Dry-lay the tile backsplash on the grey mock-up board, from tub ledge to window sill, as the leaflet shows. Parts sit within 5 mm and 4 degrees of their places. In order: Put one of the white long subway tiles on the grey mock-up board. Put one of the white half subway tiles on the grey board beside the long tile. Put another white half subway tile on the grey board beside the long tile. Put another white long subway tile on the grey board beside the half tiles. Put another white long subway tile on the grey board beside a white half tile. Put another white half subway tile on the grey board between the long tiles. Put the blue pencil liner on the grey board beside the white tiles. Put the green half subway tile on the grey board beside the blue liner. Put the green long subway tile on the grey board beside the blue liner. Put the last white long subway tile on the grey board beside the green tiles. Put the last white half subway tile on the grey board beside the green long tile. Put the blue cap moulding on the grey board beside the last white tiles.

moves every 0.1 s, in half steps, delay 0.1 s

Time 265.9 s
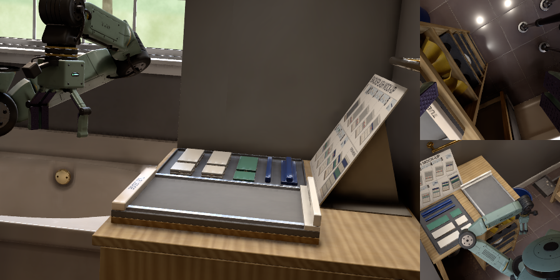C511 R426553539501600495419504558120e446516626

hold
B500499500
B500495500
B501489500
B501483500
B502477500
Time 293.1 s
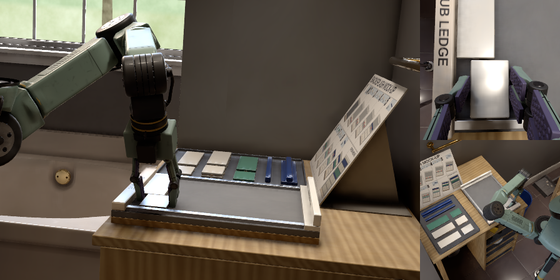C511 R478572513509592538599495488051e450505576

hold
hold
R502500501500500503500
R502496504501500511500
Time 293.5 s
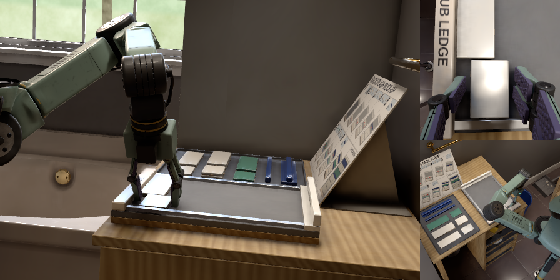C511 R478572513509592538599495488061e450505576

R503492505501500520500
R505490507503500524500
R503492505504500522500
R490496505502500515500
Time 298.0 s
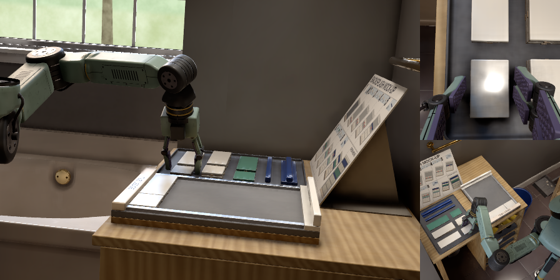C511 R487578598509592538599496488061e399527612

R500500500500500500482
hold
hold
hold
hold
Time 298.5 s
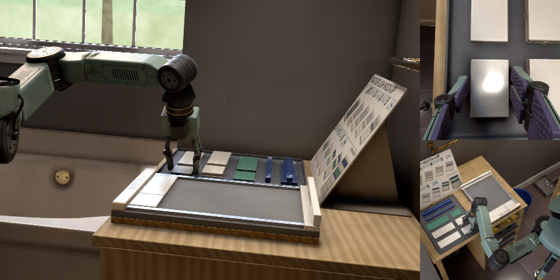C511 R487578598509592538599495488052e400527612

hold
hold
hold
R500494500
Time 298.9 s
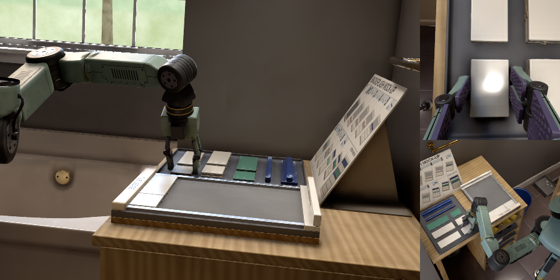C511 R487578598509592538599495488051e399527612

R498482499
R502464486
R505448467
R512442444
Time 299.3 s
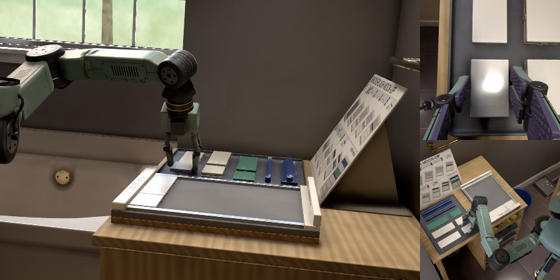C511 R487573596509592538599495488051e401524611

R518446420
R521460401e566468476
R520476392e575474473
R520488390
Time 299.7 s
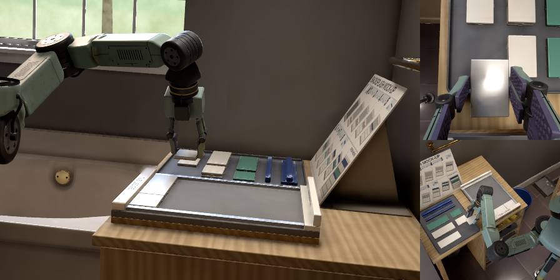C511 R490563579509592539599495488051e413517606

R520498392
R519504397
R517512408
R514516430
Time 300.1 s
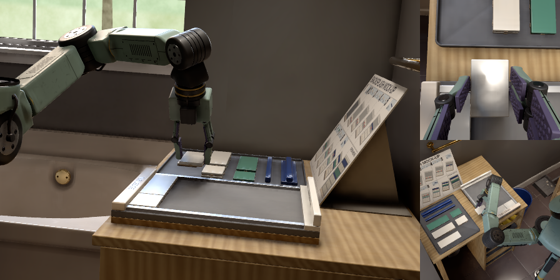C511 R494563557509592539599496488051e429512598

R509518457
R503512479
R501506493
hold
